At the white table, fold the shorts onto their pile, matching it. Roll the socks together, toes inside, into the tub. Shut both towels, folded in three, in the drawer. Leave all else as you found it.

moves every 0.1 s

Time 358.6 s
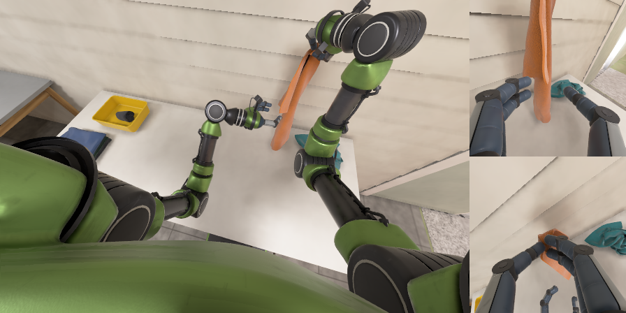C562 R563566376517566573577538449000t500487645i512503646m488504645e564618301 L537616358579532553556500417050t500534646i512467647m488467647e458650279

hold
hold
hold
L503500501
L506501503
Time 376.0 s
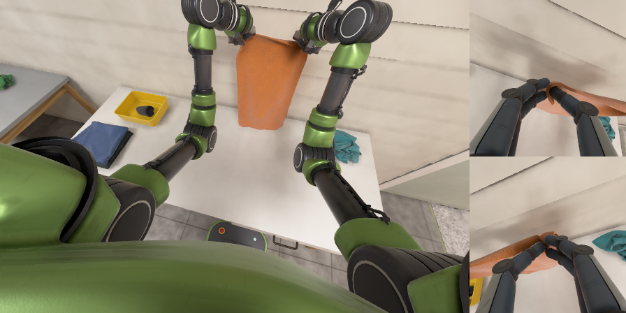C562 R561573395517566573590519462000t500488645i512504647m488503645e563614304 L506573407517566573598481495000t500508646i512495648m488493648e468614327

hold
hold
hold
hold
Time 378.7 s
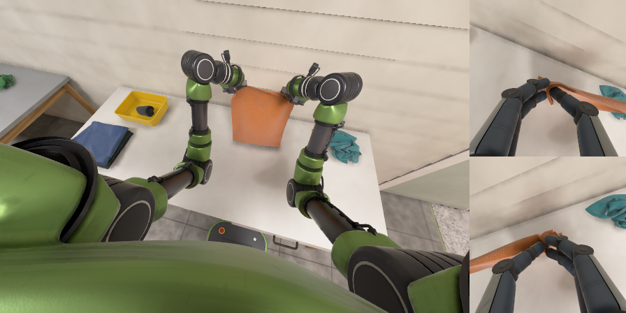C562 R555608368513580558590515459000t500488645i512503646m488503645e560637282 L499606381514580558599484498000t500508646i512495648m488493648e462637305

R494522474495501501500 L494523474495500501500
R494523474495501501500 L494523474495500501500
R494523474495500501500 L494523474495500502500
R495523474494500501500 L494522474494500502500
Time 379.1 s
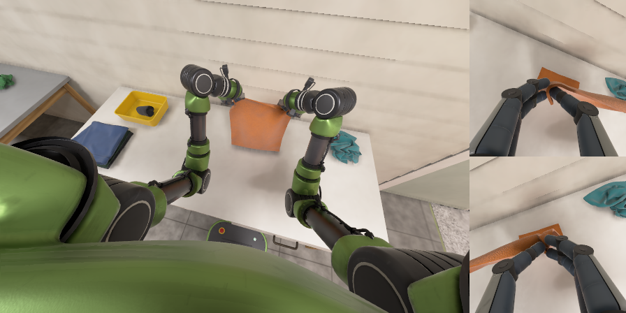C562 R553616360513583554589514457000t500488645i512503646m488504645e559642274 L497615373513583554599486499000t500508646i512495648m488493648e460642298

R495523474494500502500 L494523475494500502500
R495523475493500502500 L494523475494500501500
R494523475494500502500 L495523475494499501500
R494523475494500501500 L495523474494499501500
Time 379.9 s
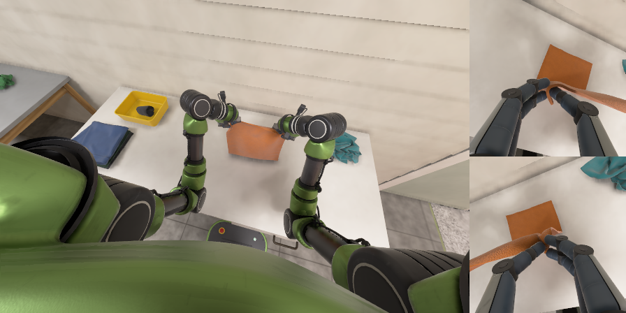C562 R550632343510590542589511456000t500488645i512503646m488504645e557650258 L494631356510590542599489501000t500508646i512495648m488493648e456650282

R495524475494500501500 L494523475493500502500
R495524475494500502500 L494524475494500502500
R495523475494500502500 L494524475494500501500
R494523475493500502500 L494523474494500501500
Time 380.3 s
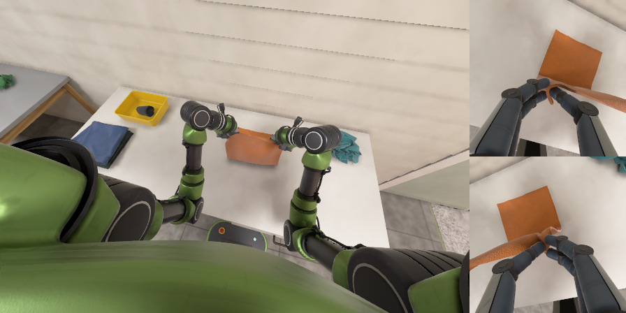C562 R548640335508593535589510455000t500488645i512503646m488504645e556652249 L492639348508593535600491502000t500508646i512495648m488493648e454652274

R494523474493500501500 L494523474494500501500
R494524474494500501500 L494523475494500501500
R495524474494500501500 L495524475494500502500
R495523475494500501500 L495523475494500502500
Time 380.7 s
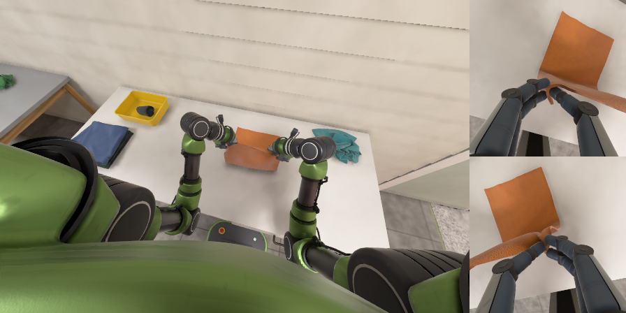C562 R546648327507596528589508454000t500488645i512503646m488504645e556654240 L490647340507596528600492502000t500508646i512495648m488493648e451654264

R495523475494500501500 L494523475494500502500
R495523475494500502500 L494523475494500501500
R495524475494500502500 L494524475494500501500
R494524475494500502500 L494524475493500501500
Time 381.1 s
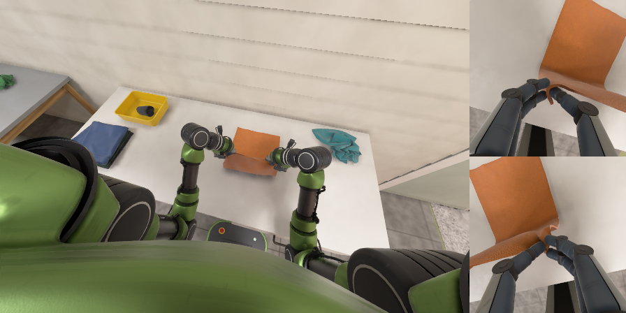C562 R544656318505598522589506454000t500488645i512503646m488504645e555655231 L488655332505597522600494503000t500508646i512495648m488493648e448655255

R494524475494500501500 L494524475493500501500
R494524475494500501500 L494524475493500501500
R495524475493500501500 L494524475494500501500
R495523475494500501500 L495523475494500502500
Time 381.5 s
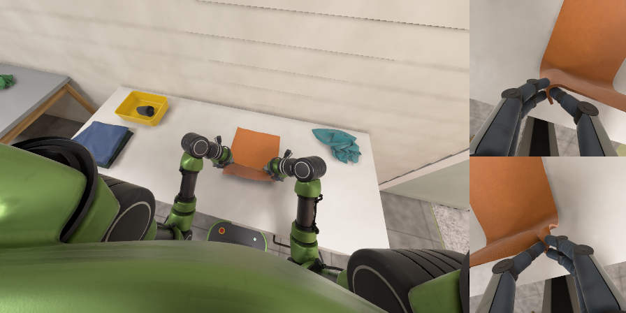C562 R542663311504599515589504454000t500488645i512503646m488504645e555655221 L486662324504599515600496503000t500508646i512495648m488493648e446655246

R496520479495500501500 L495519479495500502500
R496515483496500501500 L496515483496500501500
R498509490 L497509490
hold
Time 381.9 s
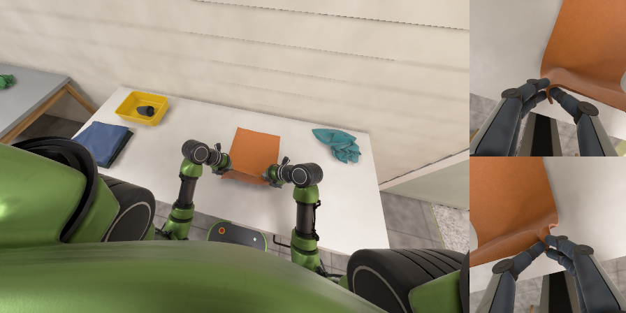C561 R541669305502599510589503454000t500488645i512503646m488504645e555654215 L485668318502599510600497503000t500508646i512495648m488493648e444654240

hold
hold
L500499499
hold
hold
L499499500
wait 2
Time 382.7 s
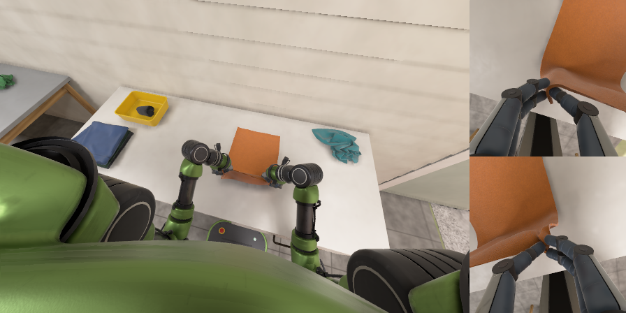C562 R541670305502599510589503454000t500488645i512503646m488504645e555654215 L485668318503599510600497503000t500508646i512495648m488493648e444654239

hold
hold
R501501503498500500500 L501501503498500501500
R503502508496500501500 L501502508497500501500
R505505516494500501500 L503505516494500502500
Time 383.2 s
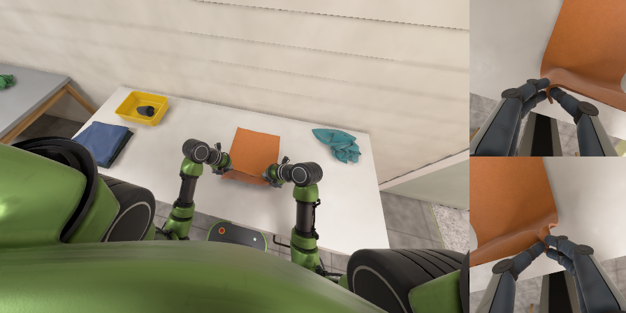C561 R541670307502600508588502453000t500488645i512503646m488504645e555654217 L485669320502600508600498503000t500508646i512495648m488493648e444654242

R507508521492500502500 L504508522493499502500
R507510525492501502500 L505511525492499502500
R508511525491501502500 L505512525491499502500
R507512524491501502500 L505512524491500502500
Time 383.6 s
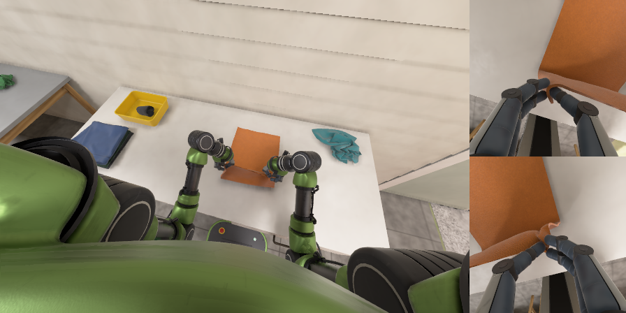C562 R543673314500600499588500453000t500488645i512503646m488504645e555655228 L487672327500600499600500504000t500508646i512495648m488493648e447655252

R506513523491500502500 L505513523491500502500
R506514523490500502500 L504514523490500502500
R506515522490500502500 L504515523490500502500
R505515522490500502500 L505516523490500502500
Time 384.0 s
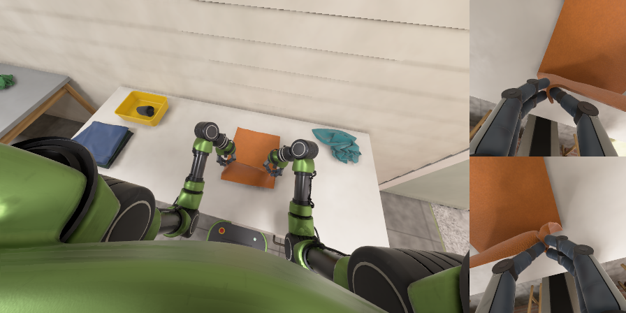C562 R545678321497599487588497453000t500488645i512503646m488504645e556654240 L488677335497599487600503504000t500508646i512495648m488493648e451654264

R505516521490500502500 L505517522490500502500
R505517520491500502500 L505517522491500502500
R505517520491500502500 L504517521491500502500
R505517520491500502500 L504517522491500502500
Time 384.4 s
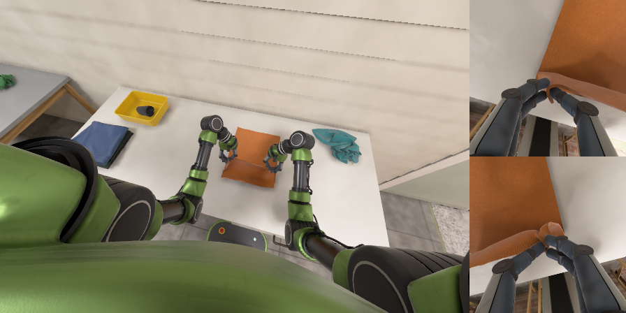C562 R547684328494597476588494454000t500488645i512503646m488504645e557652250 L490683342495597476600506503000t500508646i512495648m488493648e454652274

R505516520491500502500 L504518522491500502500
R505517521491500502500 L505518522491500502500
R505517521491500502500 L505518522491500502500
R505517521491500502500 L505517521491500503500
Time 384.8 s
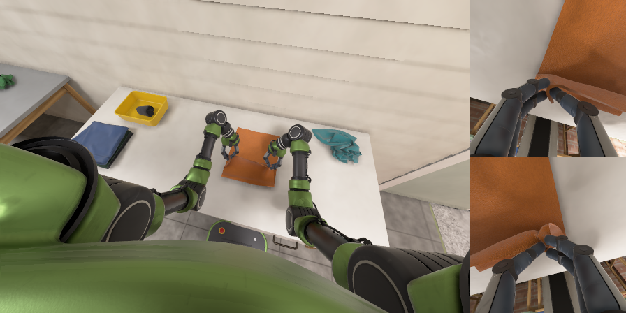C562 R548689335492593465589491455000t500488645i512503646m488504645e559648261 L492689349492593465600509502000t500508646i512495648m488493648e456648285

R505517521491500502500 L504517522491500503500
R505517521491500502500 L504518522492499502500
R505517521492500502500 L505518522492499502500
R505517520492500502500 L505518522492500502500
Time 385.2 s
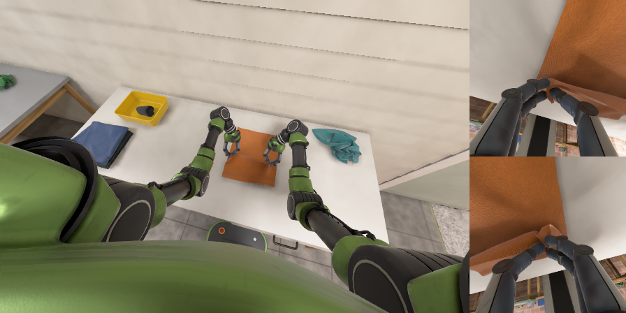C562 R550695342489588455589488456000t500488645i512503646m488504645e561642273 L493695356490589455599512501000t500508646i512495648m488493648e459643297

R505517520492500501500 L505517521492500502500
R505515517493500501500 L504514517494500501500
R504511513495500501500 L503511513495500501500
R502506506 L501506507
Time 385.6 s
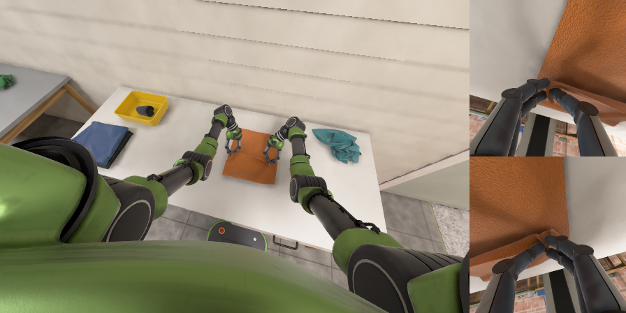C562 R551700347488584447589486457000t500488645i512503646m488504645e563634286 L495700362488584448599514500000t500508646i512495648m488493648e462634309

R501502502
hold
hold
hold
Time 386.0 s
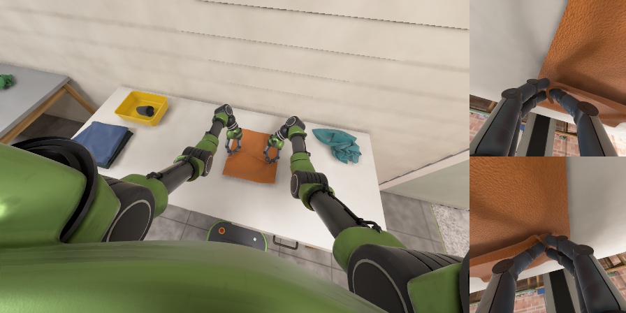C562 R551701349488583446589486457000t500488645i512503646m488504645e563632288 L495701363487584447599514499000t500508646i512495648m488493648e463632312

hold
R501501500503501499500t500514493i500490495m500494497 L499500500503499500500t500484492i500512494m500512494
R502501500506502498500t500501498i500504499m500507500 L499500501506498499500t500499497i500498498m500498498
R503502500508502497500t500487500i500520500m500521501 L498501501509498499500t500517499i500481499m500483499
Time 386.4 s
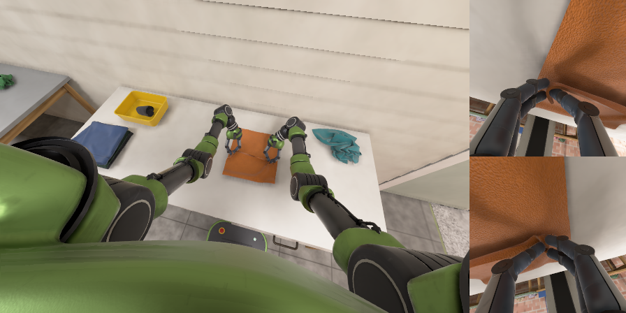C562 R552702349488586450589487456002t500487645i512505646m488506645e563634286 L495702364488586450599514501000t500509645i512494647m488491647e463633310

R503501500509502496500t500482501i500524501m500525502 L498501501509498499500t500523500i500481499m500480499
R502502501509502496500t500481501i500524501m500521502 L498502501509498499500t500523500i500477500m500479500
R502502502509502497500i500513500 L499501502509498499500t500512500i500487500m500488500
R505501504510502497500t500492500 L497501504510498499500t500503500
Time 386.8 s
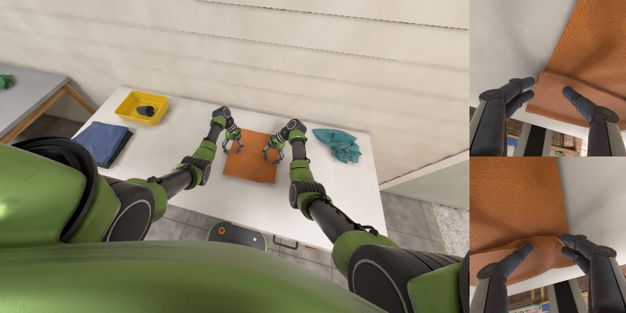C562 R553703351490591459587488452045t500468645i512529647m488529647e562638280 L494702365491591459599512505044t500532645i512471647m488471646e461638304

R509500505511503497500m500501500 L496499507511497498500
R511499506511503496500 L494499508512497498500
R511498506511504496500t500502500 L494498509512496498500
R511498507511504496500t500503500 L494498509512496499500
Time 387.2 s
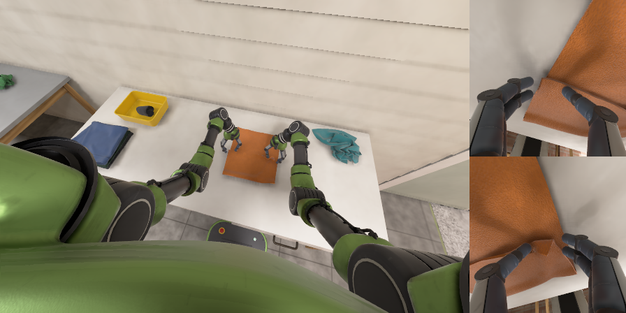C562 R556703353493596471585490448047t500466646i512530646m488530647e562641275 L493702368494596471599509510044t500531646i512470647m488470646e459642299

R511498507511504496500t500504500 L494499509511496499500
R512499507511503496500 L494499509511497499500
R512498507511504496500 L494498510512496498500
R509493510512506496500 L497492512512494498500
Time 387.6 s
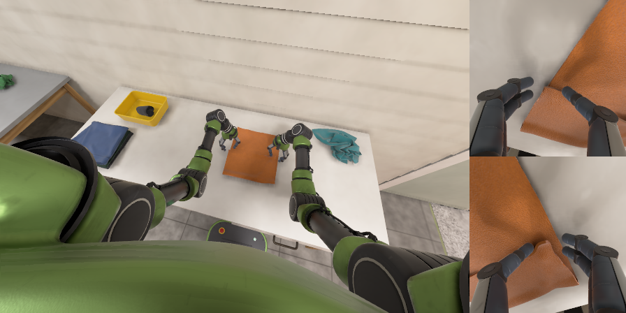C562 R561702356497599484582493443044t500469646i512530646m488530647e562644270 L491702372497599484599506515044t500531646i512470647m488470646e457644295

R507486514512509496500 L500486514513491498500
R504481516512511497500 L503481516513489498500
R504480516512511497500 L504481516512489498500
R502486511509508498500 L503486512509492499500
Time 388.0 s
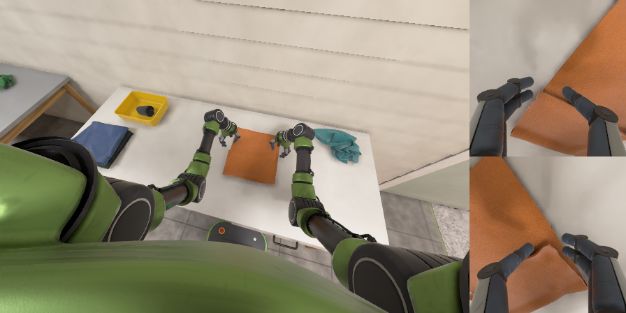C562 R562697362499600498574499433044t500469646i512530646m488530647e562646267 L492697378500600497596501527044t500531646i512470647m488470646e456646291

R501492505
hold
L500499499
hold
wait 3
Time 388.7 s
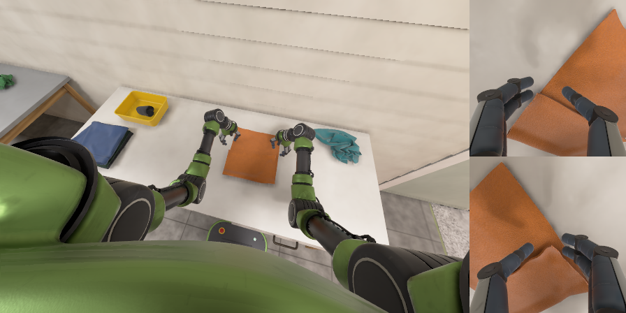C562 R562696363500600500573500431044t500469646i512530646m488530647e561647265 L492696379500600500596500530044t500531646i512470647m488470646e456647290

R499500500
hold
hold
hold
R501495504500503499500 L503495504500497500500
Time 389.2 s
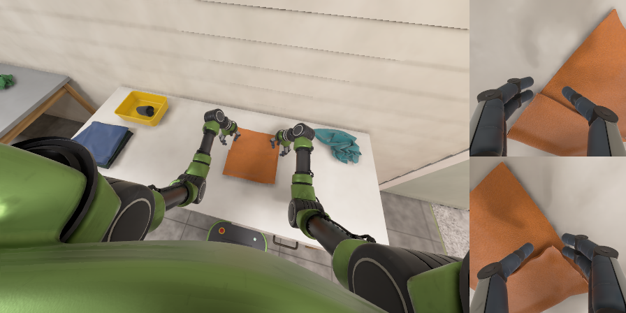C562 R562696363500600500573500431044t500469646i512530646m488530647e561646266 L492696379500600500596500530044t500531646i512470647m488470646e456647290

R502491511501506499500 L506491510501494499500
R503486520502511500500 L511486519502489499500
R503484527503515500500 L513485525502485499500
R503484531503517500500 L515485529503482499500
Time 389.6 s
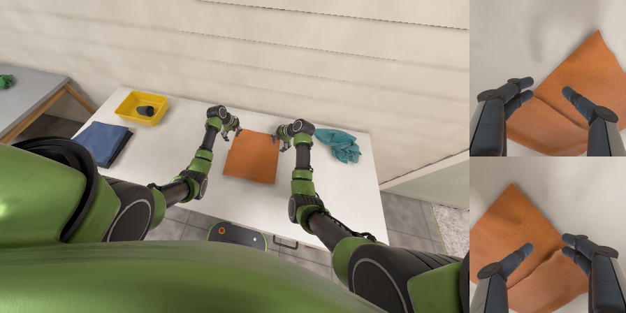C562 R563692370500600502563501423044t500469646i512530646m488530647e561645269 L495692386501600502591499542044t500531646i512470647m488470646e458645293

R503486532503518500500 L515487529503482499500
R503491533501518499500 L516491530502482500500
R502495534499518498500 L517495531500482501500
R502500537497518497500 L517501533498482503500
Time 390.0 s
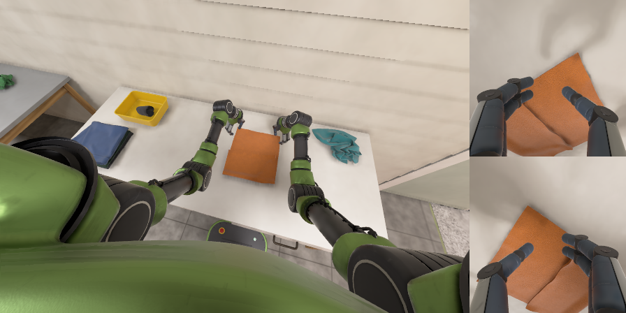C562 R564689382502600502546501411044t500469646i512530646m488530647e561640278 L501689397500600503580498560044t500531646i512470647m488470646e461641300

R501504537496517497500 L517504534497483504500
R500507532496514498500 L514507529497486504500
R499507524497511498500 L510507522498489504500
R500505513498507499500 L506505511
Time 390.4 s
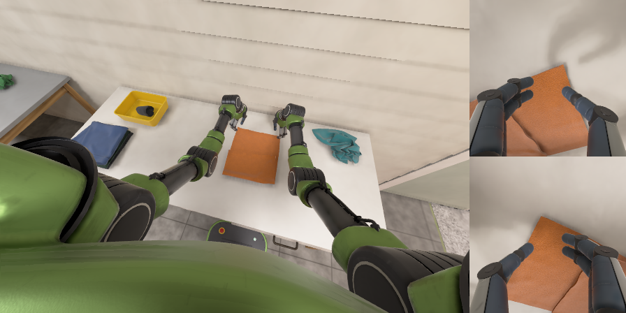C562 R565692392504600496531495405044t500469646i512530646m488530647e560630289 L505692406495600498569505572044t500531646i512470647m488470646e467631310

R500501505
L500499500501499500500
L500498499
hold
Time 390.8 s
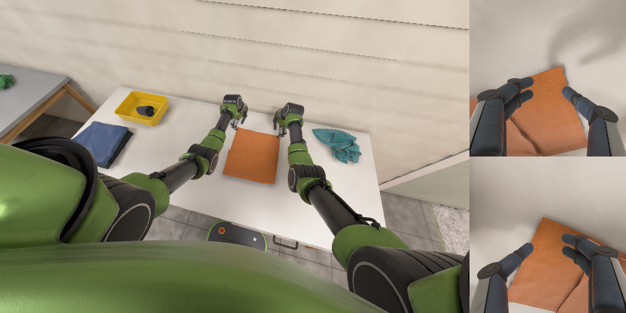C562 R565692393504600496529495404044t500469646i512530646m488530647e560628292 L506692407495600499568505573044t500531646i512470647m488470646e468630313

hold
R500502501t500505500i500495500m500495500 L502502501t500495500i500505500m500505500
R499504502 L504504503499500500500
R499508505499500500500t500501500i500499500m500498500 L507507506499500501500t500499500i500501500m500501500
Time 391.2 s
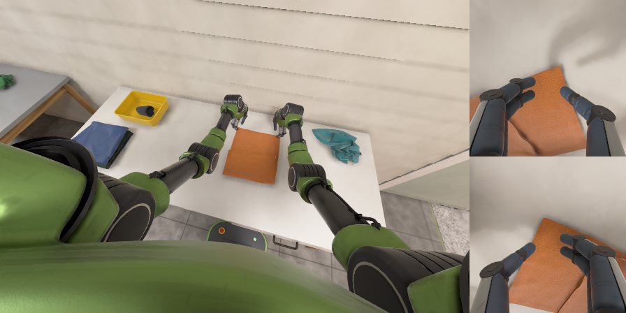C562 R565693394504600496529495404038t500472646i512527646m488527647e560628293 L506693407495600498568505573038t500528646i512473647m488473646e469629313

R499511506t500506499i500496500m500495499 L509510507t500494498i500504499m500504499
R500514507499500499500t500501500i500499500m500499500 L510514508499499502500t500499500i500501500m500500501
R499517506499500499500 L509517507t500494499i500504499m500504499
R499518504m500501500 L507517505499500501500t500492498i500507499m500507499
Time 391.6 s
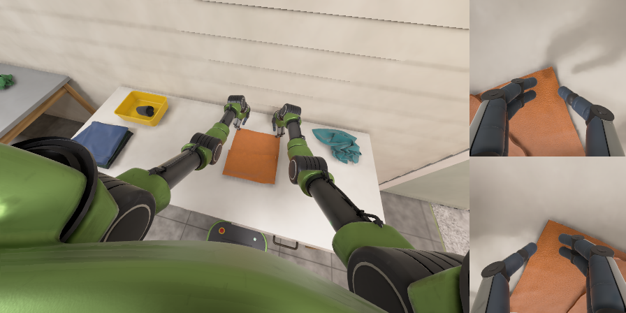C562 R564698396505600494529493405033t500474645i512525646m488525647e560623297 L510698410493600497567507574031t500524645i512476646m488476646e472622319

R499518503 L504518503t500502501i500500501m500501500
R499516501 L502515501t500504501i500498501m500498501
R499512499 L500512499
R499506498
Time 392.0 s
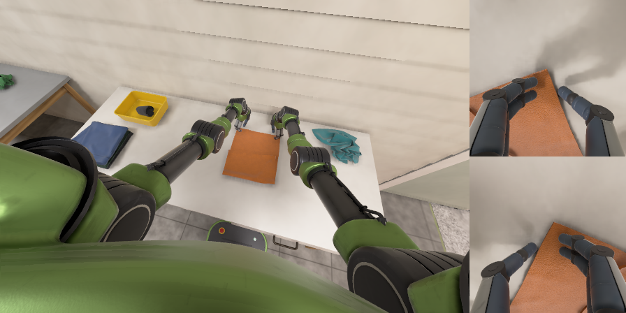C562 R564704397505600494529492405034t500474645i512525646m488525647e560616302 L511704412492600496568508573033t500525645i512476647m488476647e475612325

hold
L499498497
hold
hold
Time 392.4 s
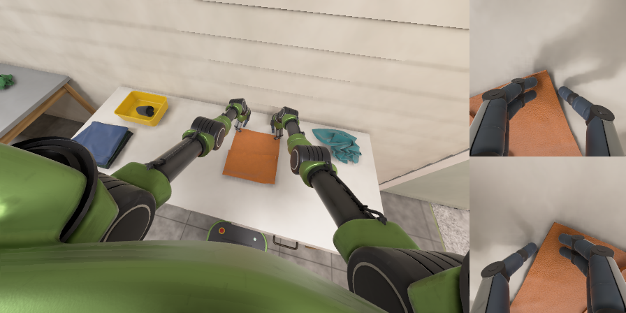C562 R564704398505600494529493405034t500474645i512525646m488525647e560615303 L511705412493600496568508573033t500526645i512475647m488475647e475610327

hold
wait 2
R500499497 L499498496
R500500497 L498499496
R500501497 L498500496
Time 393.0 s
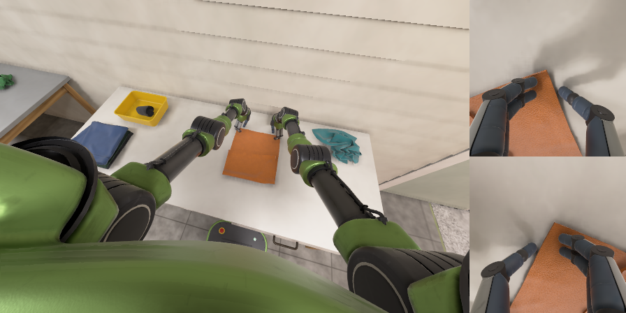C562 R564705398505600494529493405034t500474645i512525646m488525647e560615304 L511705412493600496568508573033t500526645i512475647m488475647e476609327

R500501497 L498500496
hold
hold
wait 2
Rt500505500i500495500m500495500 Lt500495500i500505500m500505500
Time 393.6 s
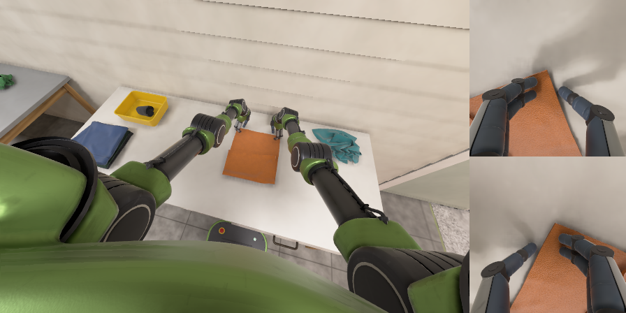C562 R564706398505600494529493405034t500474645i512525646m488525647e561613305 L510705412493600496568508573033t500526645i512475647m488475647e476607328

R500498495 L498497495
Rt500505500m500495500 Li500505500m500506500
R500498494t500505500i500495500m500495500 L497498494t500495500i500505500m500506500
R500497495t500505500i500495500m500495500 L497497494t500496500i500505500m500506500
